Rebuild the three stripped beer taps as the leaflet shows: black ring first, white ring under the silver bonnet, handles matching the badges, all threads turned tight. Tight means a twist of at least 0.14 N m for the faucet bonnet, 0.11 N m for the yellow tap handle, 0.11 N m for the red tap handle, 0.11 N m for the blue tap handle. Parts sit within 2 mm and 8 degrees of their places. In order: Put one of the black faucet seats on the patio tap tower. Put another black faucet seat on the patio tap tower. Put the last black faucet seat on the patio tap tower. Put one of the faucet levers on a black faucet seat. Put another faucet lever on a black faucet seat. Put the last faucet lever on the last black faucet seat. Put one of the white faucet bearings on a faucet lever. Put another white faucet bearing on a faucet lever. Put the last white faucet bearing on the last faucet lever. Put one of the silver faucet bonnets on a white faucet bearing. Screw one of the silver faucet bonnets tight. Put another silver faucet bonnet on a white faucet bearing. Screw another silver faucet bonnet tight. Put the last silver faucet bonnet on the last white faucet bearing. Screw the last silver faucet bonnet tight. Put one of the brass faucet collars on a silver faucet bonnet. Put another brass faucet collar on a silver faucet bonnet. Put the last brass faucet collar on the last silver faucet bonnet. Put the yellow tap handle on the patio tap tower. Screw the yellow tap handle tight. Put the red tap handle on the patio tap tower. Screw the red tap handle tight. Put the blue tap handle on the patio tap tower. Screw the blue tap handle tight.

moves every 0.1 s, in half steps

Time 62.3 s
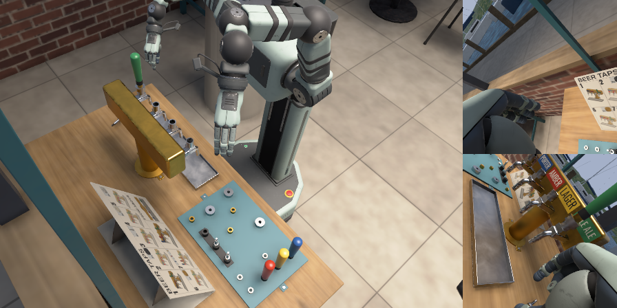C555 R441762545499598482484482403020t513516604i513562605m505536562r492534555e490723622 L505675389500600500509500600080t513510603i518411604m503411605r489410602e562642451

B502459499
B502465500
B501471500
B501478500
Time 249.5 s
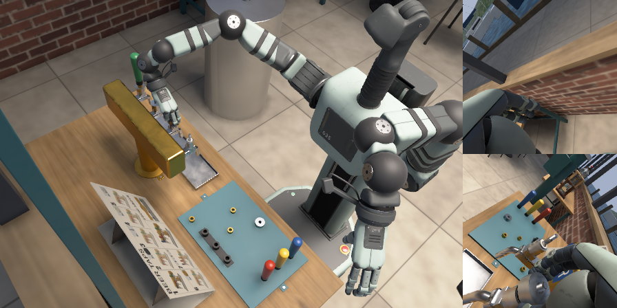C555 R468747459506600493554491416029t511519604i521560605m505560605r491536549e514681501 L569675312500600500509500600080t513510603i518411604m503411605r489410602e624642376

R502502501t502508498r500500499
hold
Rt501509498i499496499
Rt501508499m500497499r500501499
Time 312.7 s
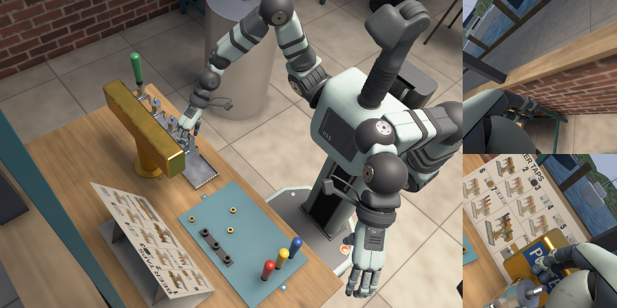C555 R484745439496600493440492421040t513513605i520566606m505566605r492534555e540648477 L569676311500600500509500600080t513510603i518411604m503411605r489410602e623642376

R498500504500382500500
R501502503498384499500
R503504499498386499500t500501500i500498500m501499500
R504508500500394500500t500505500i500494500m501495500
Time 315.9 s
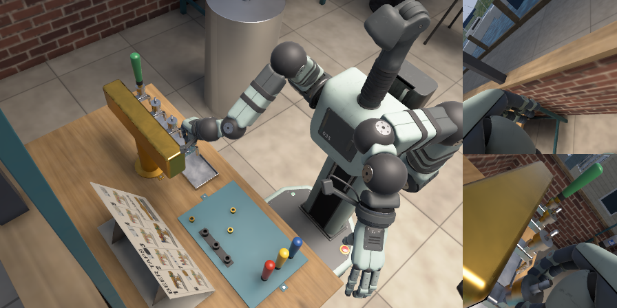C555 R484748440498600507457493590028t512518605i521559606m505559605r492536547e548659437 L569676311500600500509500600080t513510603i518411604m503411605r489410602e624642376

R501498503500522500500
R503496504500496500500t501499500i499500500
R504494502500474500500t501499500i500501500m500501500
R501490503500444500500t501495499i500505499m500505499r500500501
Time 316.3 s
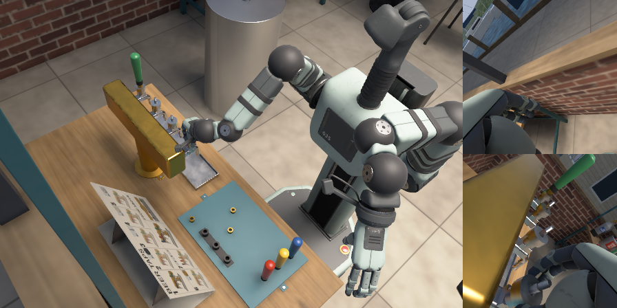C555 R484748440498600507458493590032t512516605i521561606m505560606r492535547e548659436 L569675311500600500509500600080t513510603i518411604m503411605r489410602e624642376

R501488503500414500500t501494499i499507499m500509499r500499504
R501490503498396499500t500497500i499505500m500507500r500499504
R503496504498388499500i499502500m500502500r500499505
R501498503498388499500m500498500r500499505
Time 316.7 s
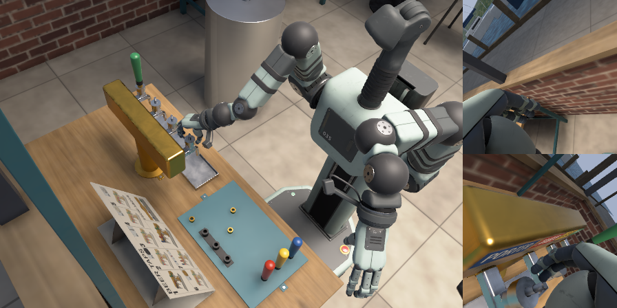C555 R484746440494600502408494538043t513512604i521567605m505568605r492534551e555648448 L570675311500600500509500600080t513510603i518411604m503411605r489410602e624642376

R499500502500392500500t500501500e480472597
R499500502499396502500r500500502e478484578
R499500502497398501500e472498558
R500498500498396499500e455512543
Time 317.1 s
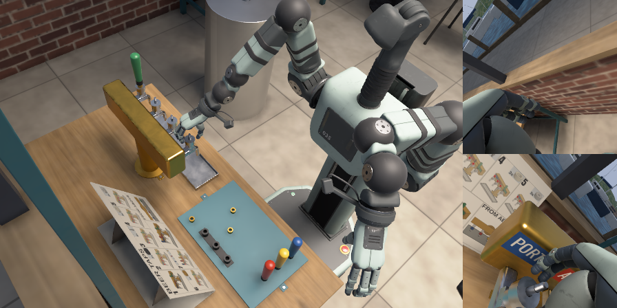C555 R484746439494600495408493461041t513513604i520566605m505566605r492534555e550644466 L569675312500600500509500600080t513510603i518411604m503411605r489410602e623642376

R500496500500390500500e433524550
R499496502499386502500
R498498504499384502500
R499500502500382500500
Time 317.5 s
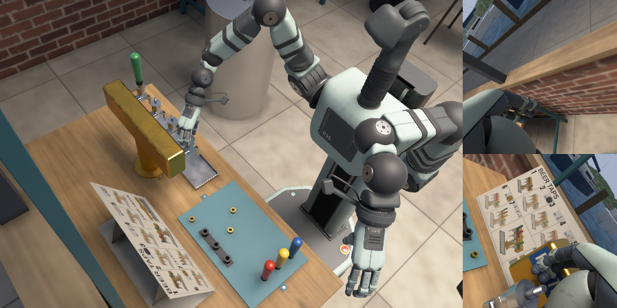C555 R484745439498600491469491405041t513513604i520566605m505566605r492534555e535651479 L569675312500600500509500600080t513510603i518411604m503411605r489410602e623642376

R502502501500382500500
R503506499500386500500t500502500i500498500m500498500
R504510500500390500500t500506500i500494500m500494500
R504508502500406500500t500509500i500491500m500491500
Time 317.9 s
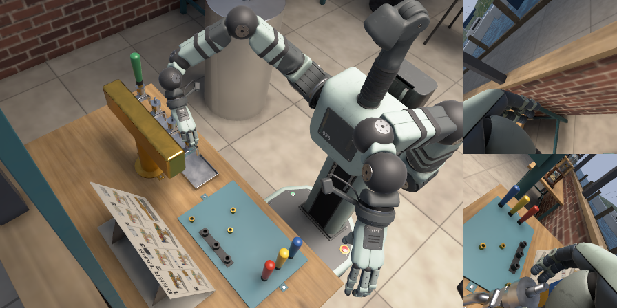C555 R484747440505600492552490415037t513514604i520564605m505564605r492534555e519667482 L569675312500600500509500600080t513510603i518411604m503411605r489410602e623642376

R501504503500448500500t500501500i500490500m500490500
R504500502500484500500t500504500i499500500m500500499
R506498501t501514497i498496499m500497498r500500498
Rt502526492i498491497m500492496
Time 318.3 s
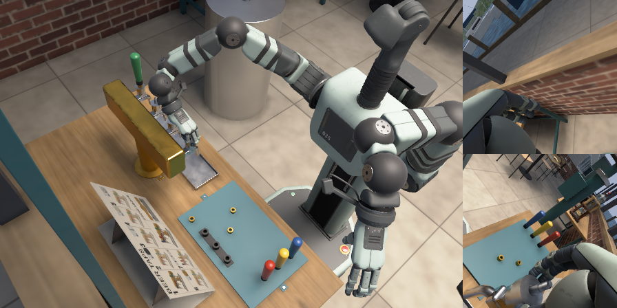C555 R484748441507600493571491430030t512517605i520560605m505560605r492534555e514673482 L569675312500600500509500600080t513510603i518411604m503411605r489410602e624642376

Rt503526492i499490497r500500497
Rt504527491i499488497m499489496
R505498498500520500500t503521494i499490498m499491497r500500498
R507498499500548500500t503517495i499492498m500493497r500500498
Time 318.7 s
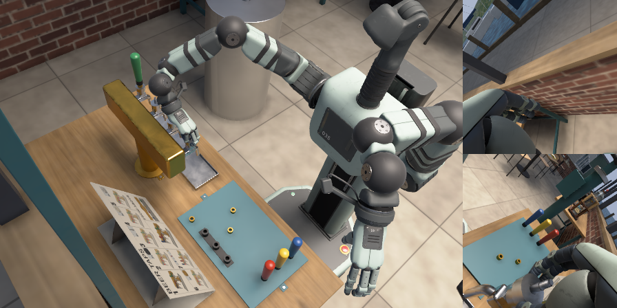C555 R483748441507600493567490426027t512519604i520560605m505559604r492534552e515672482 L569675312500600500509500600080t513510603i518411604m503411605r489410602e624642376

R507496499502578501500t503519494i499491497m500492497r500500498
R505498498502602501500r500500498
R505498498500614500500t505524492i499490497m500491497r500501498
R504496500500616500500t505527491i499489498m500490497r500501498
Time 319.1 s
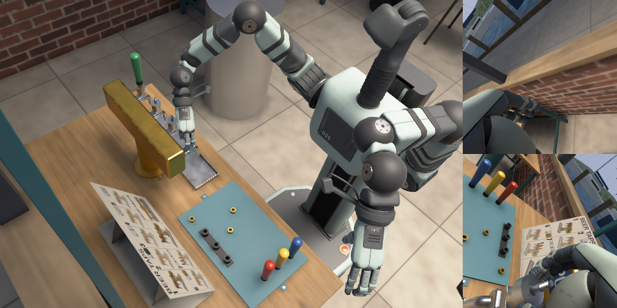C555 R484748440502600491503491400028t511518604i520559604m505559604r492534549e527657481 L569675312500600500509500600080t513510603i518411604m503411605r489410602e624642376

R503498499500616500500
R504498497502618501500i498489497r500501499
R504496497502612501500t506530489i498485495m499485495r500501499
R504498497501600503500
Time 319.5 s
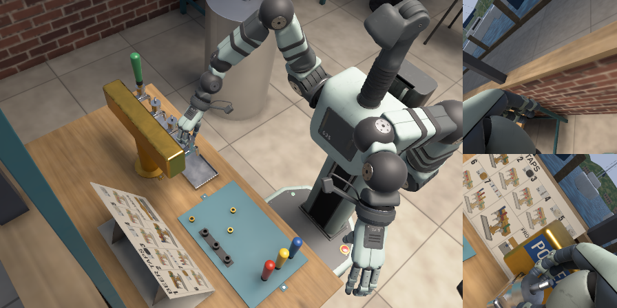C555 R484748440496600494427493432027t511519604i520559605m505559604r492535548e544647468 L569675312500600500509500600080t513510603i518411604m503411605r489410602e623642376

R503498499499596502500
R503498499499596502500e566508405
R503498499501596503500e538510445
R502496501501578503500t511530489i496486496e513510469
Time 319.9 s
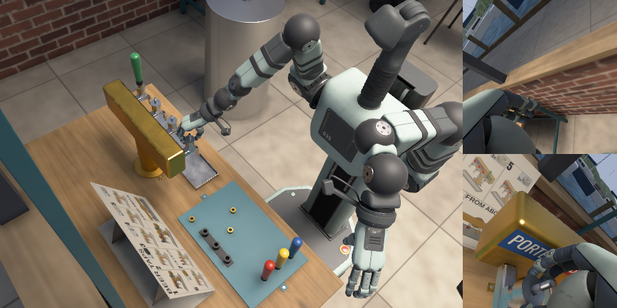C555 R484748439494600499400493496025t507520603i522558604m504559605r492536547e556647450 L569676311500600500509500600080t513510603i518411604m503411605r489410602e623642376

R499496502499556502500e504512473
R501500503500476500500e497498507
R502500501t513530489i497485496
hold
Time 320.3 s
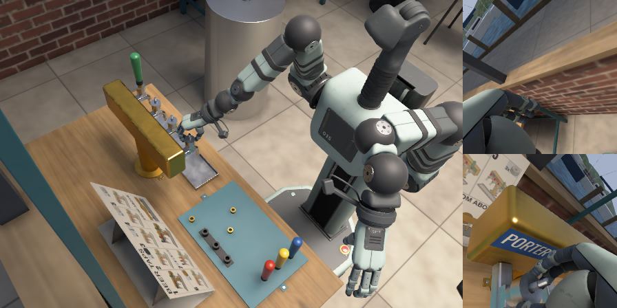C555 R484748440493600499400493498026t513520604i520560605m504557605r492536547e556647450 L569675312500600500509500600080t513510603i518411604m503411605r489410602e623642376

Ri498482495m501489496
hold
R501498494500506500500
R501498494497520501500
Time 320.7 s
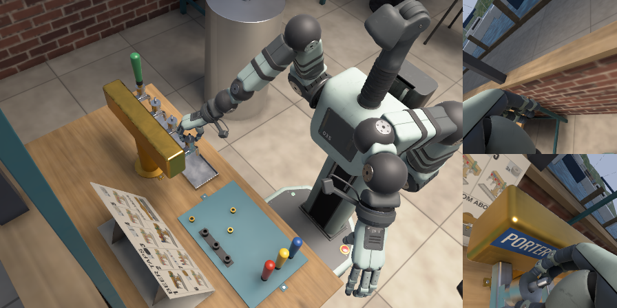C555 R484748440494600500400494500026t513520604i520560605m505557605r492536547e557647449 L569675312500600500509500600080t513510603i518411604m503411605r489410602e623642376

R501498494496530503500e504508482
R501498494499532502500m500488495e495506491
R501498494500526500500
Re496502494
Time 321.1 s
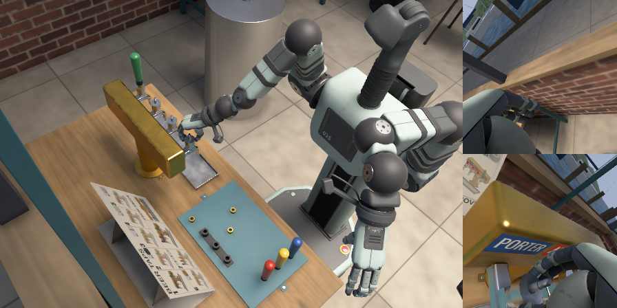C555 R484748440494600501402494521025t509520604i520559605m506558605r492536547e557648447 L569675312500600500509500600080t513510603i518411604m503411605r489410602e623642376

R502498496499504502500t513530489m499486494
hold
hold
R502498496500506500500
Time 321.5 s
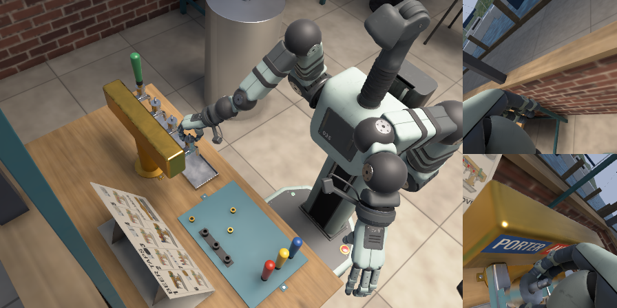C555 R484748440493600501403493522025t509520604i520559605m505558605r492536547e557648447 L569675312500600500509500600080t513510603i518411604m503411605r489410602e623642376

R502498496500512500500t514530488
R500498496499514502500e497506492
R501498494499514502500
hold
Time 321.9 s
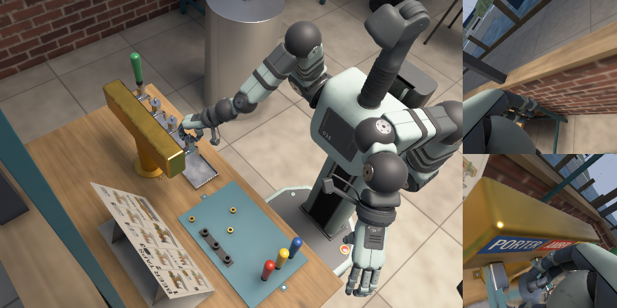C555 R484748441493600502405493531024t509521604i521559605m505556604r492536547e557649446 L569675312500600500509500600080t513510603i518411604m503411605r489410602e623642376

Rt515530488i497482494m499489495e493500501
hold
hold
R500498496497492501500
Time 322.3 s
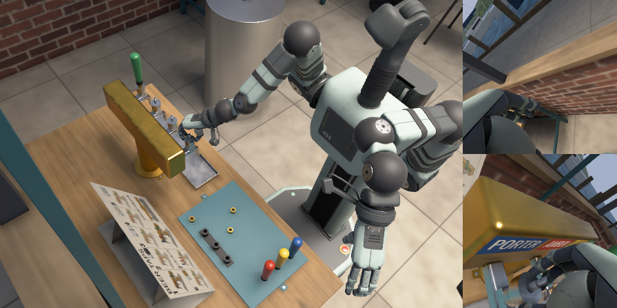C555 R484748441493600502405493532024t509521604i521559605m504555604r492536547e556649446 L569675312500600500509500600080t513510603i518411604m503411605r489410602e623642376

R500498496497484501500t513523493i497486496m501493498
R500498496500488500500t504508498i499495499m500498499
R501498494500494500500t499500500i500499500m500501500
R501498494t499500500i500501500
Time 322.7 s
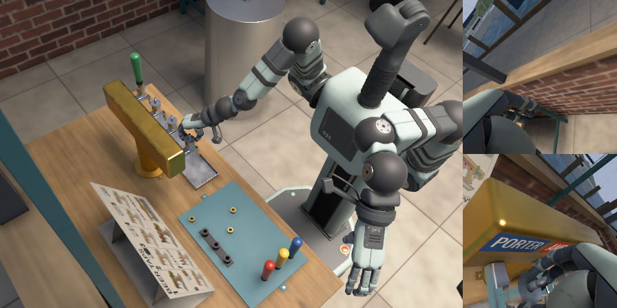C555 R484748440494600501403493523026t509519604i521560606m504556604r492536547e555648448 L569675312500600500509500600080t513510603i518411604m503411605r489410602e623642376

Rt500499500m500501500
Ri500501500
R501496498t501498500i500503500m500502500
R501490498t502493500i500506500m501507500r500499502
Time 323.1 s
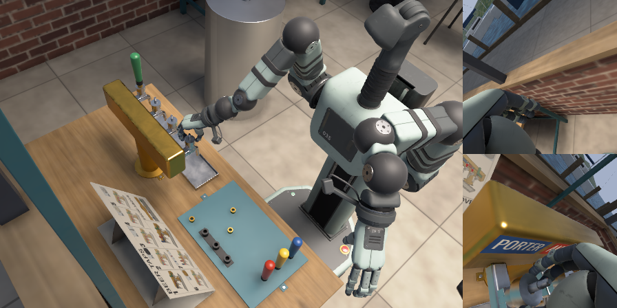C555 R484748440493600501403493523031t509517604i521563606m503559604r492536547e555648449 L569675311500600500509500600080t513510603i518411604m503411605r489410602e623642376

R501482498t503493500i499505500m501510500r500499504
R502470501t503496500i499502499m502508500r500498505
R504462502i499500500m501502501r500499505
R503466504t501501500r500499504
